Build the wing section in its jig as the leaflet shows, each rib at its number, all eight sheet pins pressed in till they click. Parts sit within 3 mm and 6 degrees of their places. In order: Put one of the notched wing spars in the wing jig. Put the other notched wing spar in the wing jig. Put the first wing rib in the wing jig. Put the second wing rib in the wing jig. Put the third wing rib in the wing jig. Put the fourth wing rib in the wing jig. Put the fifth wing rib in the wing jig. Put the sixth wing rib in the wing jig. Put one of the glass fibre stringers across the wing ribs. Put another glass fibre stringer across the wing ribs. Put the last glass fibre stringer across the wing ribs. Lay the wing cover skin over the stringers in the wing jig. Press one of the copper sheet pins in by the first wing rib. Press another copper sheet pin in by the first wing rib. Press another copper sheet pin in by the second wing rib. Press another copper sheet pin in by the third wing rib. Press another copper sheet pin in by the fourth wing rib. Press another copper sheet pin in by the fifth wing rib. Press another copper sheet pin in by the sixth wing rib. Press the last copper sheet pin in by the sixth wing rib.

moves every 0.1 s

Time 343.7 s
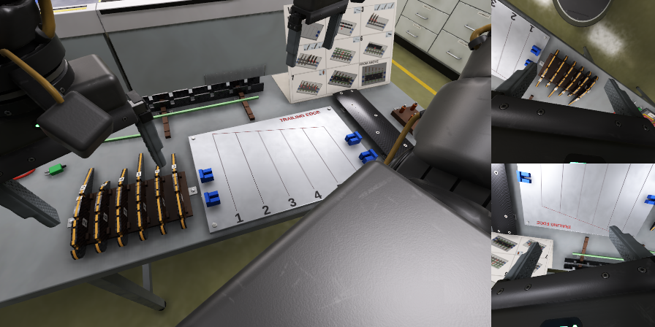C553 R536571374500600500422500438110e582490332 L461562283500600500422500437110e411482242

hold
R500498500 L500498500
R500493500e500493500 L500493500e500493500
R500486500e500485500 L500486500e500485500
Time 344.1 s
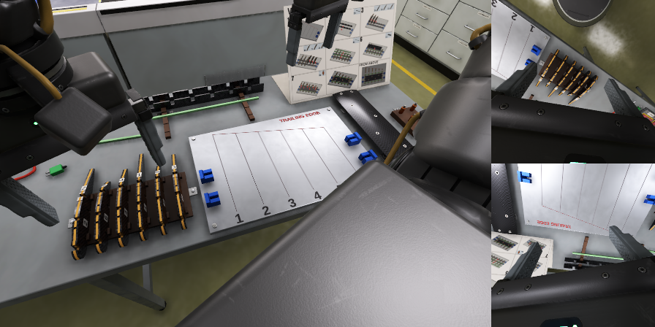C553 R536571374500600500422500438110e582491331 L461561283500600500422500437110e412483242

R500479499e500479500 L500479499e500479500
R500474499e500477499 L500474499e501477498
R500473499e499476498 L500473499e501477497
R500476500e499477499 L500476500e501478499
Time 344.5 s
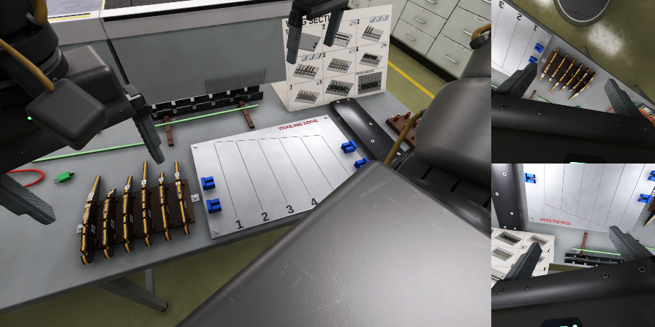C553 R536569374500600500422500438110e582490331 L461560283500600500422500438110e412482241

R500478500e500478500 L500479500e500479500
R500480500e500479501 L500480500e500479501
R500479500e500479501 L500479500e500479500
R500479500e500479501 L500479500e500479500
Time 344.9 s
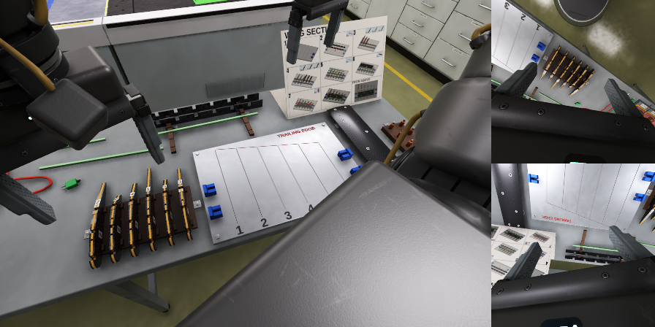C553 R536569374500600500422500438110e582490331 L461560283500600500422500438110e412482241

R500478500e500479500 L500479499e500479500
R500479499e500479500 L500479499e500479500
R500479499e500479500 L500479500e500479500
R500480500e500479500 L499480500e500479501
